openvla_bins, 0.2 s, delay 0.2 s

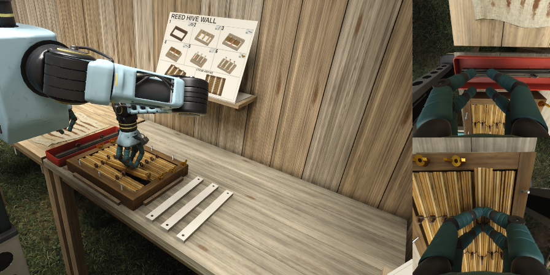R -270 93 1000, -2 91 41, -58 32 -75, 0, tips 19 -2 129, 19 7 129, -19 10 131, -19 -5 131. L -594 -38 1143, -7 90 44, 57 -32 76, 16, tips 19 16 131, 19 -16 131, -19 -16 131, -19 16 131. Base. Camera 633, 7 -90 -44

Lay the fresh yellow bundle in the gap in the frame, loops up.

129 134 130 130 127 130 0 128 129 128 128 127 128 128 128 128 128 128 128 128 128 128 128 128 128 38 128 128 128 128 128 128 128 128 128 128 128 128 128 128 128
